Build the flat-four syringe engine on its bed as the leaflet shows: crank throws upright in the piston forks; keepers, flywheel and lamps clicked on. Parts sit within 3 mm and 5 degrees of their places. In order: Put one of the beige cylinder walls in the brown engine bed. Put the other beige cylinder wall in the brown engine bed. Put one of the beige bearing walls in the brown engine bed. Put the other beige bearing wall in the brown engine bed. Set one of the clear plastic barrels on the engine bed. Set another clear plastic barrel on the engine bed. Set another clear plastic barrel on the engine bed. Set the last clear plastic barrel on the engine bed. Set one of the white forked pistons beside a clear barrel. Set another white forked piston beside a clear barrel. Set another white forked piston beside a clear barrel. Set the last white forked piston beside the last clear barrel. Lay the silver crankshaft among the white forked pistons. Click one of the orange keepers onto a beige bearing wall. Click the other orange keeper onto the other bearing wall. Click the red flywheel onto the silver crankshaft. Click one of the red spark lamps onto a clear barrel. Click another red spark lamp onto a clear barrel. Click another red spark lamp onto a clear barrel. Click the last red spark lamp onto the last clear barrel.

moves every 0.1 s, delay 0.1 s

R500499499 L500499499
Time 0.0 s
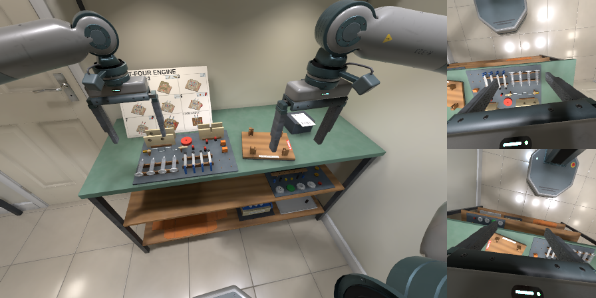C544 R551582336500600500402500478128e633528316 L437586351500600500402500478128e372531298 E487543

B503496495
B510487483
R501500500 B519475468
B526463454
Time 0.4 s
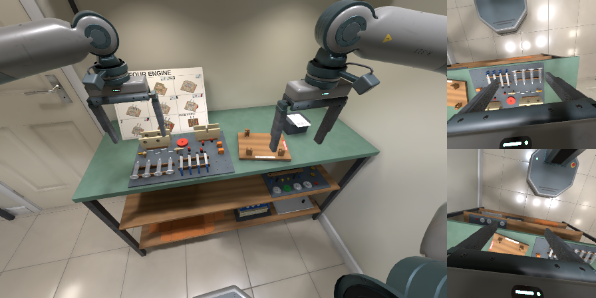C543 R552581337501600500402501479128e632528318 L437586352501600500402501478128e372531297 E487543

B531455444
L504499500 B533452441
B532455444
B527462452
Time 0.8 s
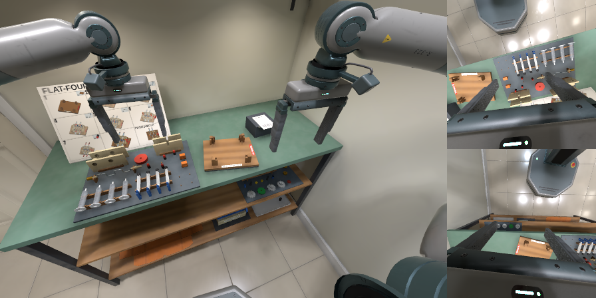C544 R551582336500600499402500479128e628528315 L437586351500600499402500478128e368531292 E487543

B520473464
B510486480
hold
hold
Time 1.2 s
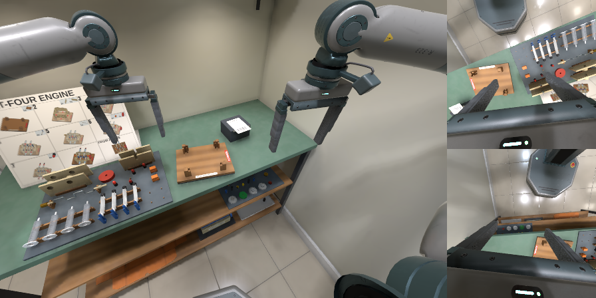C544 R551582335499600500402499479128e630527315 L436586350499600499402499478128e370530296 E487543

hold
hold
hold
hold
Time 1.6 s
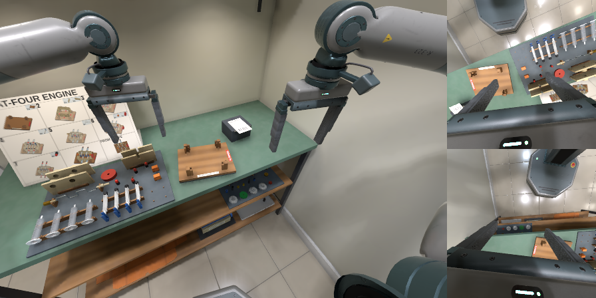C544 R552582336500600500402500479128e633528316 L437586351500600500402500478128e372531298 E487543

hold
hold
hold
hold
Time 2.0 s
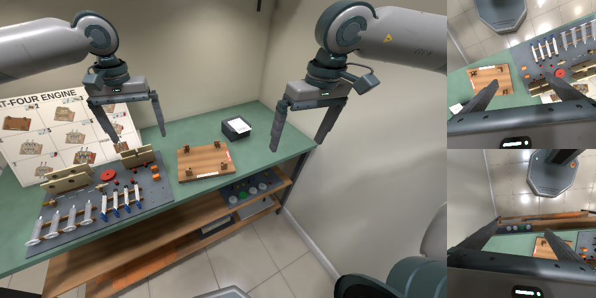C544 R552582336500600500402500479128e633528316 L437586351500600500402500478128e372531298 E487543

hold
L488504498500505500500
L474509496500512500500
L455515494500520500500
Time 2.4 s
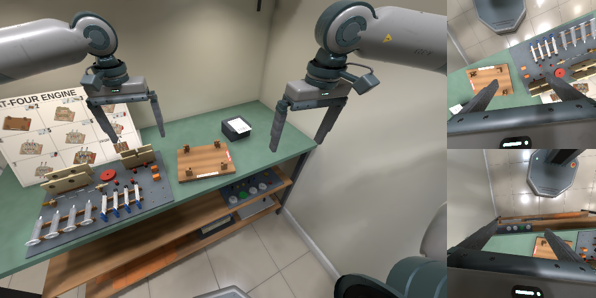C544 R551582336500600500402500479128e632528316 L435586351500600500402500481128e371531297 E487543

L442520493500525500500
L433524492500529500500
L430527492500531500500e464523462
L429527492500532500500e468522463
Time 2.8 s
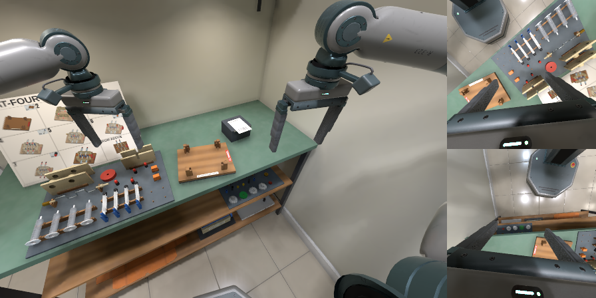C544 R552582336500600500402500479128e633528316 L415594349500600500401500512128e361538289 E487543

L428528492500532500460e472519464
L429528492500532500460
L429530492501531501460
L430530492501531501460
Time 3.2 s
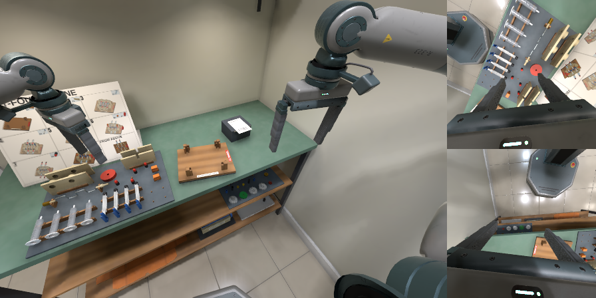C544 R552582336500600500402500479128e633528316 L390604347501600499413501549074e349546275 E487543

L431531492501531501460
L434531493500530501478
L439530493500528501500e491511480
L448528494501524501500
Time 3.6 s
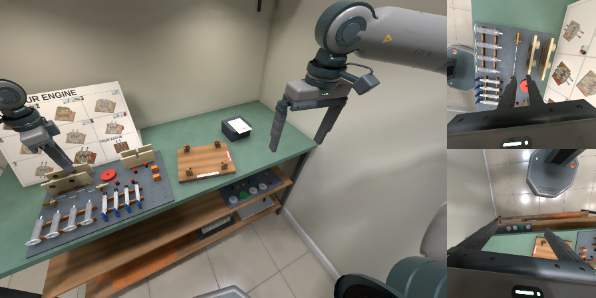C544 R552582336500600500402500479128e633528316 L366616345501600499437501577026e343552264 E487543

L458526496501519501500
L471523497501513501500
L482518498500509501500
L491511499
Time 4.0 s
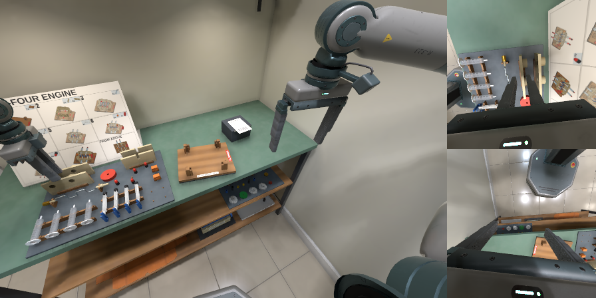C544 R552582336500600500402500479128e633528316 L352625344500600500455500589026e341556260 E487543

hold
L500500499
hold
hold
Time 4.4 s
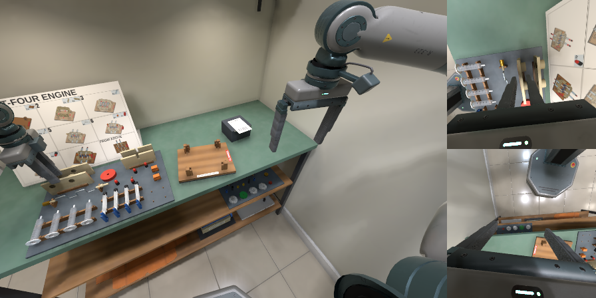C544 R552582336500600500402500479128e633528316 L350627344500600499458500591026e341557259 E487543

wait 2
L501498499
L501497499
hold
L501498499
hold
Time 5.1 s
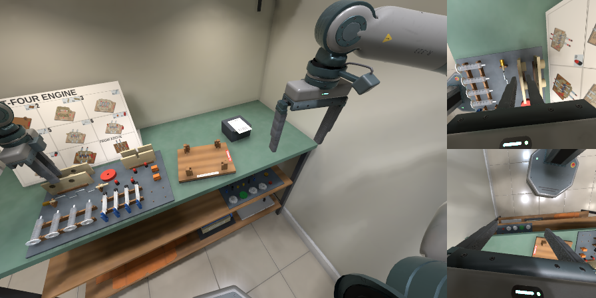C544 R552582336500600500402500479128e633528316 L350627344500600500458500591026e341557259 E487543

hold
L501507499
L501515499
L501520499
L501518499501500499500
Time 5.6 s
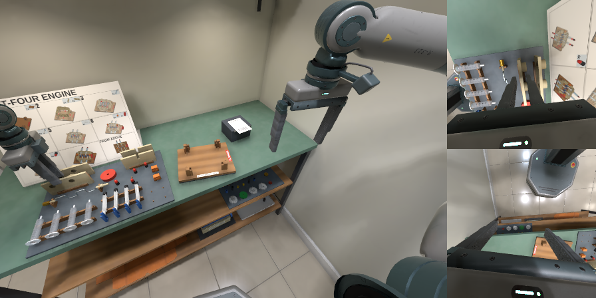C544 R552582336500600500402500479128e633528316 L350630344500600500458500591026e341558259 E487543

L501512499
L501506499
L501502499
hold
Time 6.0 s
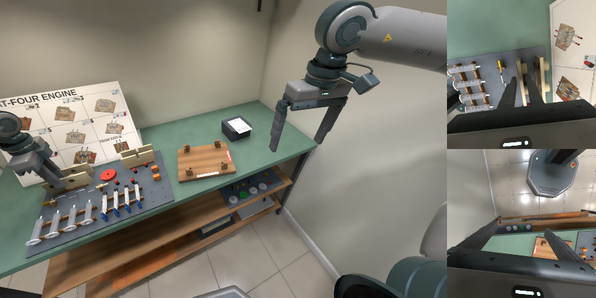C544 R552582336500600500402500479128e633528316 L351634344501600500458500591026e341560259 E487543

hold
L500499499500500501474
hold
hold
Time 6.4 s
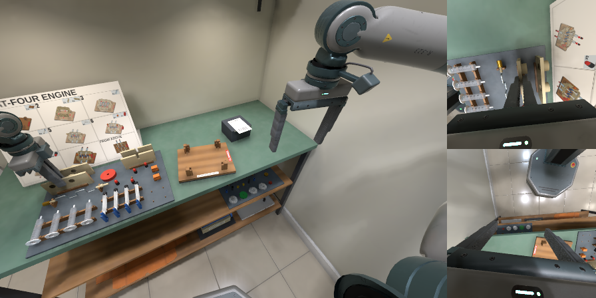C544 R552582336500600500402500479128e633528316 L351635344500600500458500591007e341560259 E487543

L501499499500500500500
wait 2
L501490499
L503480500
L508473503
L517473506500501500500
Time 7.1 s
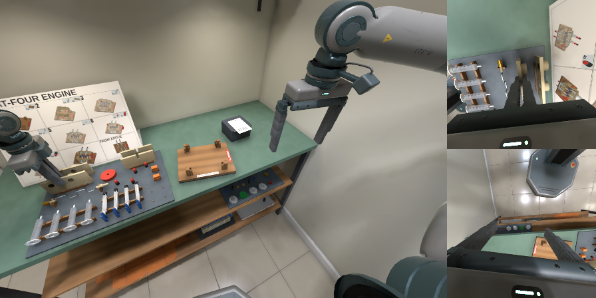C544 R552582336500600500402500479128e633528316 L351632344500600500458500591007e341559259 E487543

L529474512500502500500e507489519
L541476517e512488527
L552478522500503500500e516489535
L562480526500503500500e520490539
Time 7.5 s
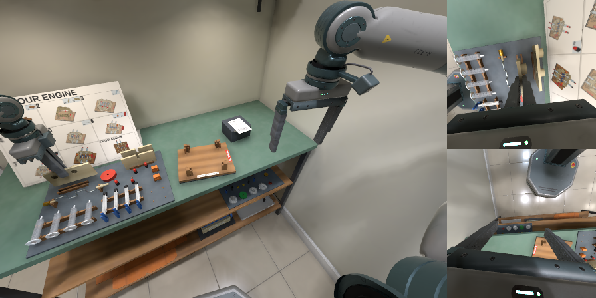C544 R552582336500600500402500479128e633528316 L357624347500600500459500591007e343556264 E487543

L568482529500504500500
L571485530500504499500
L572488530500504499500
L572490531500504499500
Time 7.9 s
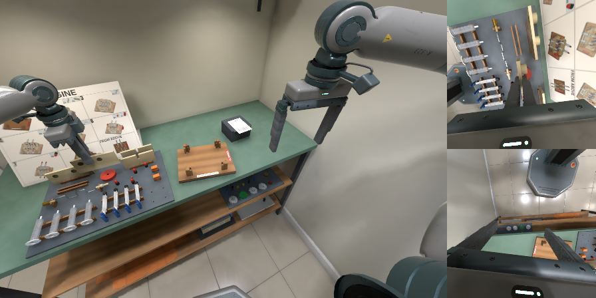C544 R552582336500600500402500479128e633528316 L382617357500600500463500593007e351552278 E487543

L573492531500504500500e541495549
L573493531500503500500e545493548
L573494531501503500500
L572495531501504500500
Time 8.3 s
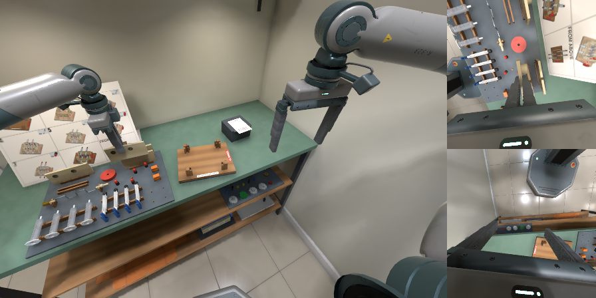C544 R552582336500600500402500479128e633528316 L408614368500600499467501595007e364551295 E487543

L572497530501504500500
L572499530501504500500
L572500530501504499500e563500539
L572502531501504499500e568499536
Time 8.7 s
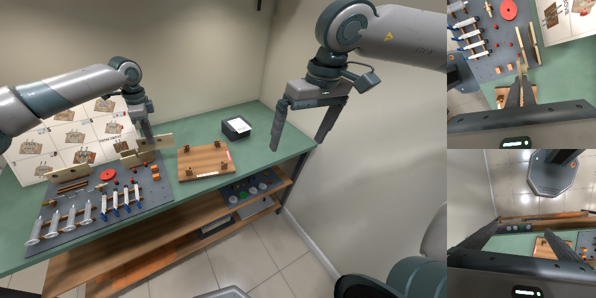C544 R552581336500600500402500479128e633527316 L433613379500600499472501596007e383550310 E487543

L569503530501504500500
L565505527501503500500
L556505524501503500500
L546508520
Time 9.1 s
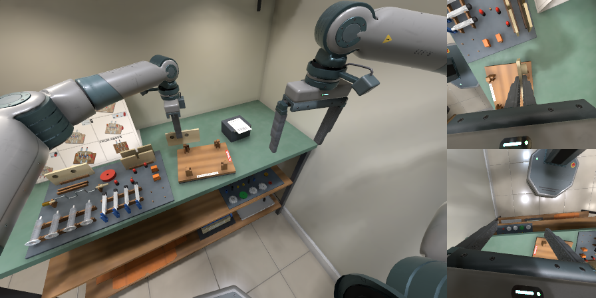C544 R551582336500600500402500479128e632528316 L458615390500600499476501597007e407550321 E487543

L533510514502502500500
L522511509
L511507504
hold
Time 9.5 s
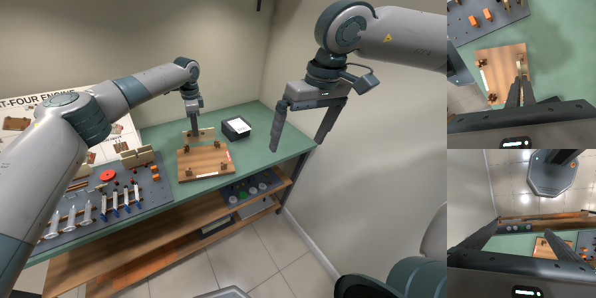C544 R551582336500600500402500479128e632527316 L472618395500600500479500598007e423553325 E487543

hold
hold
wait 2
L499499498
L498499498
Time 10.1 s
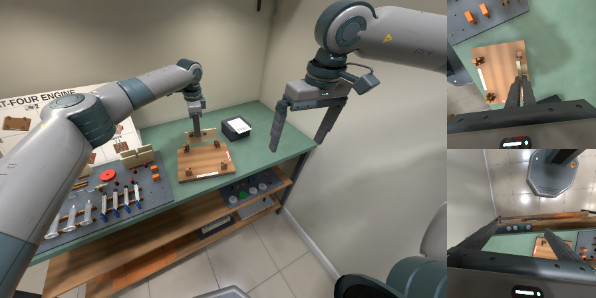C544 R551582336500600500402500479128e632528316 L473619396500600500479500598007e424553325 E487543

hold
hold
hold
L499501498
L499503498
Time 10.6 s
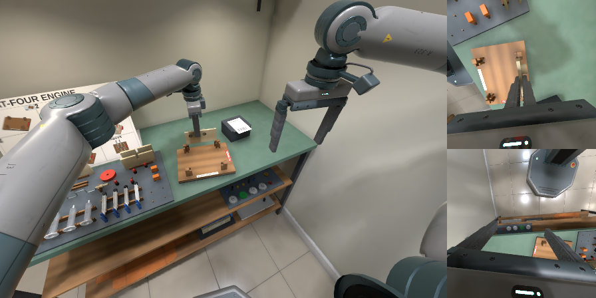C544 R551582336500600500402500479128e632528316 L473620396500600500479500598007e424554325 E487543

L499508498
L499513498
L499519498e503509501
L499523498
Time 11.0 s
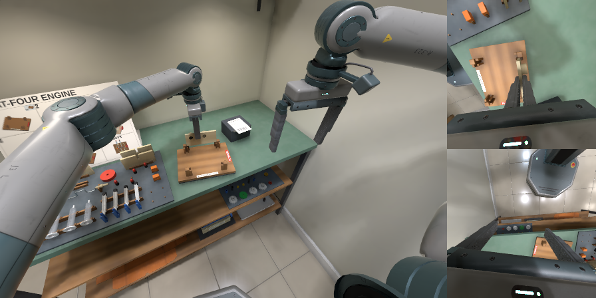C544 R551582336500600500402500479128e632528316 L473623396500600500479500598007e424555325 E487543

L499522498
L499519498
L499511498
hold
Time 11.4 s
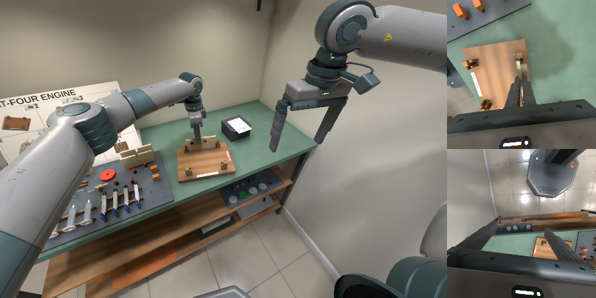C544 R551582336500600500402500479128e632527316 L473630396500600501479500598007e424559325 E487543

hold
hold
L499500499499500500515
hold
hold
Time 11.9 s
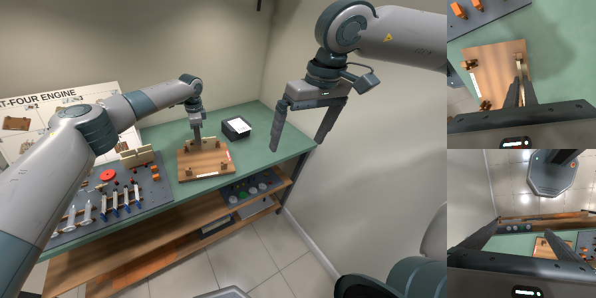C544 R551582336500600500402500479128e632527316 L472631396500600500479500598011e424559325 E487543

L500499498
L500492498
L500482498
L497474498501498500500
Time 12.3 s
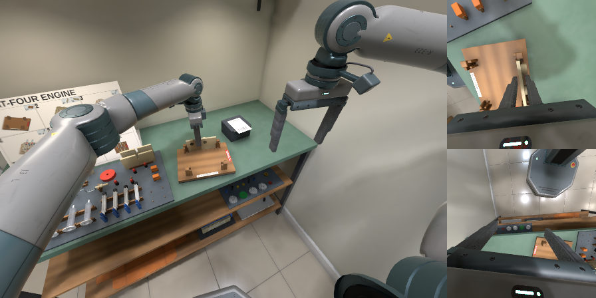C544 R551582336500600500402500479128e632527316 L473631396500600500479500598022e425559325 E487543

L492474496501495500500
L481478493500487500500
L467483488500476499500
L455487484500466499500e455493489
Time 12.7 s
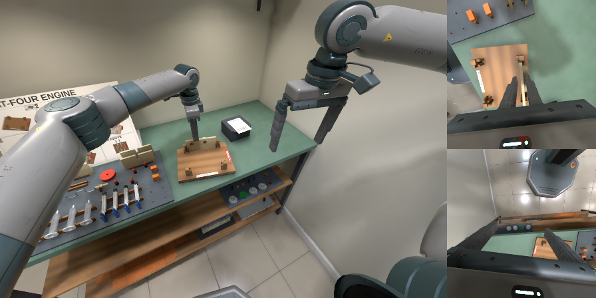C544 R551582336500600500402500479128e632527316 L469622395500600500469500595022e421555325 E487543

L445490481500459499500e448492485
L440491479499456500500
L438494478499454500500
L438494478499454500504
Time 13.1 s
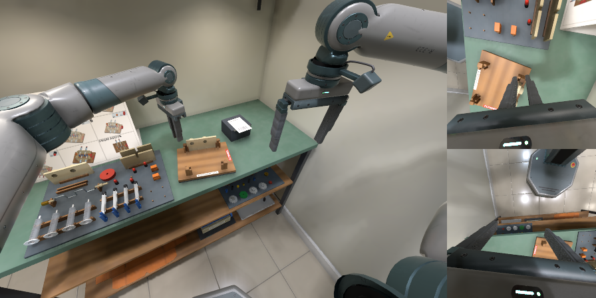C544 R551580336500600500402500479128e632527316 L450618389500600501428500569022e403551320 E487543

L438496478499453500500
L437497478499453500500
L438498478499453500500e457499472
L438499478500453500500e458498470
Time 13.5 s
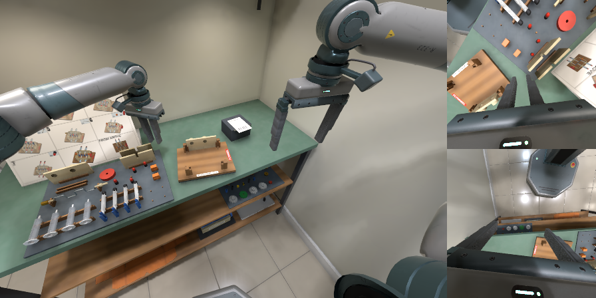C544 R551580336500600500402500479128e632527316 L428617382500600501402500519026e385551311 E487543

L438499478500454500500e461499470
L438501478500454500500e465501471
L438500479499454500500e468500470
L438501479499453500500
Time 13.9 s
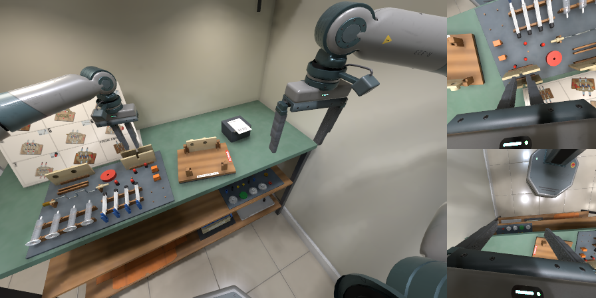C544 R552582336500600500402500479128e633527316 L407618375500600501407500463026e369552300 E487543

L438500479500453500500
L438502478500453500500
L438503478500454500500
L438504478500454500500
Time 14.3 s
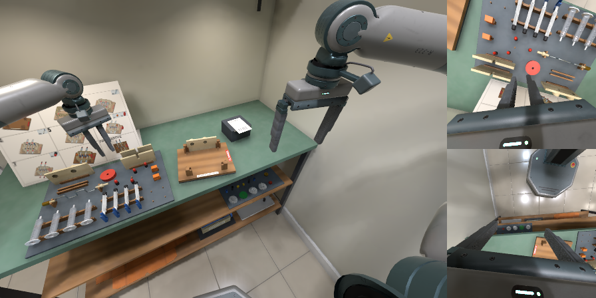C544 R552581336500600500402500479128e633528316 L385619368500600500442500418026e358552288 E487543

L439505478500453500500e481501474
L440506479500454500500
L442506480500456500500
L448506482500461501500
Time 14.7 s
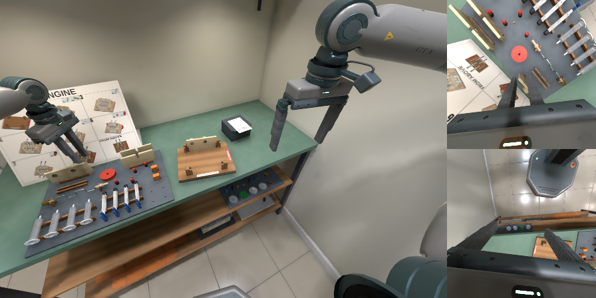C544 R552581336500600500402500479128e633527316 L363620361500600500496500400026e351552278 E487543

L455508484500466501500
L465510487500473501500
L474511490500480500500
L484510494500488500500
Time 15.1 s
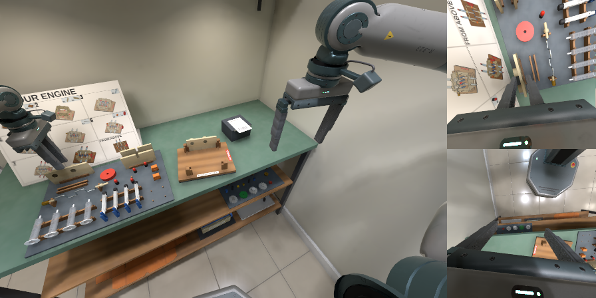C544 R552581336500600500402500479128e633527316 L348624356500600500535500406026e347554271 E487543

hold
L498501499500498501500
hold
hold
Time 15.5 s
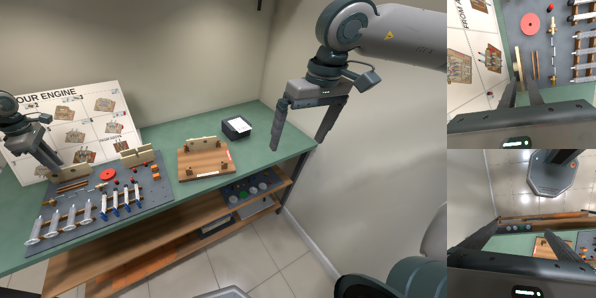C544 R552581336500600500402500479128e633527316 L345626355500600500543500409026e346556270 E487543

hold
hold
L501499499
L502499499
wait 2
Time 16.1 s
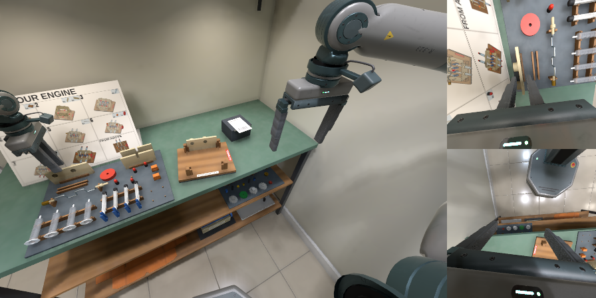C544 R552581336500600500402500479128e633527316 L345626355500600500542500409026e346555270 E487543

hold
L501507499
L501515499
L501520499e502506503
L500518499
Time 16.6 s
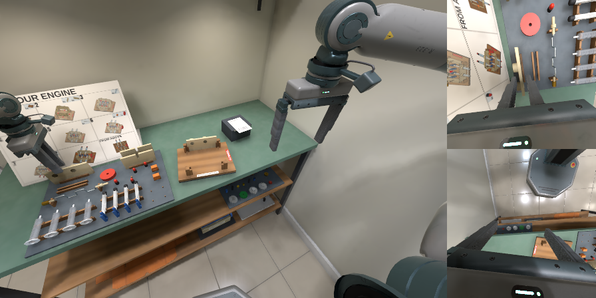C544 R552581336500600500402500479128e633527316 L345628355500600500542500409026e346557270 E487543

L500512500
L501507499
hold
L501500499
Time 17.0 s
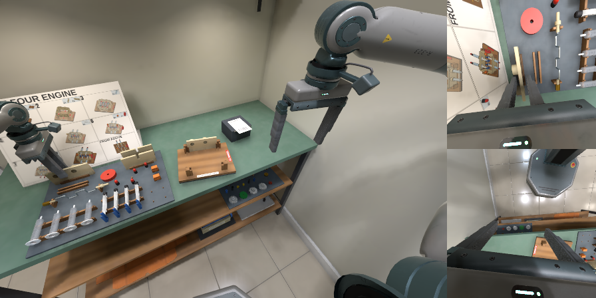C544 R552582336500600500402500478128e633528316 L345635356500600500542500409026e346559271 E487543

hold
L500499499500500500474
hold
hold
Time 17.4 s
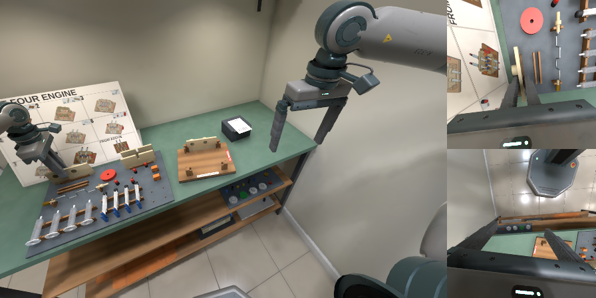C544 R552582336500600500402500479128e633528316 L345635355500600500542500409018e346559271 E487543

hold
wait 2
L502490499501501500500
L505481499501503500500
L515475500500510500500
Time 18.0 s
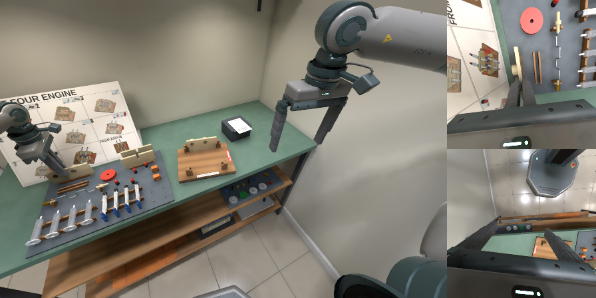C544 R552582336500600500402500479128e633528316 L345634355500600500542500409007e346559270 E487543

L529476500500519500500
L546477503500530500500
L558477504500538500500
L565479504499543499500e510490517
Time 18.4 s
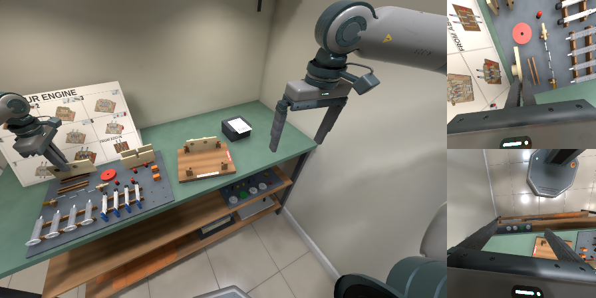C544 R552582336500600500402500479128e633528316 L353626356499600501523501403007e346556270 E487543

L568480504499546499500e513488522
L569482504499546499500
L569484503500546500500
L569485504500546500500
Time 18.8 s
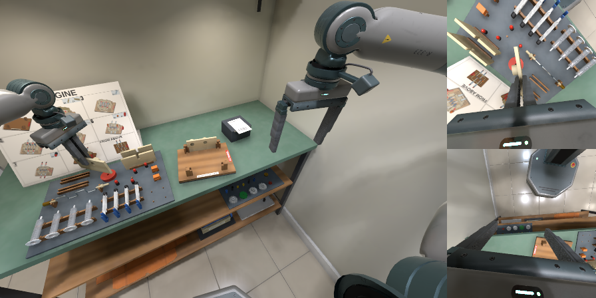C544 R552582336500600500402500479128e633528316 L377620358500600500470500405007e350552276 E487543

L569486504500547499500
L569487504499547499500e524494531
L569488504500546499500e527494533
L569489503500546500500e530493534
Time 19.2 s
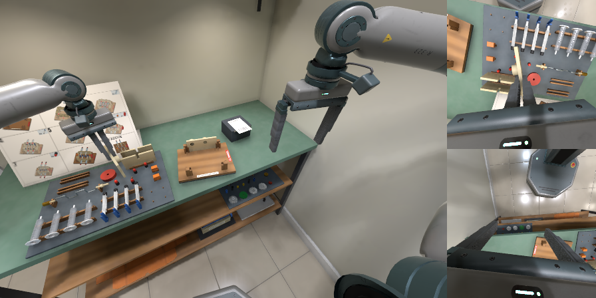C544 R552582336500600500402500479128e633528316 L401615359500600500423500437007e357550286 E487543

L569490503500546500500e533496535
L569490504500546500500e536496535
L568491504500546499500e539496535
L568493504500546499500
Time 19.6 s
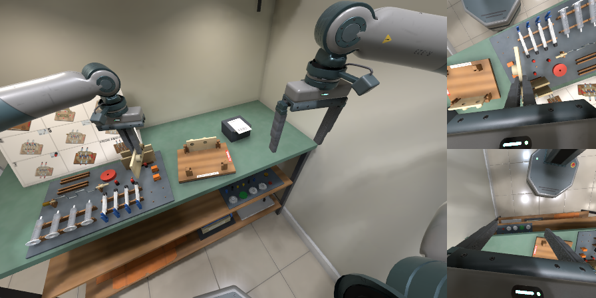C544 R552582336500600500402500479128e633528316 L425612360500600500401500488007e368548298 E487543

L568494503500546499500
L568496503501546500500
L568498504501546500500
L568501504501546499500
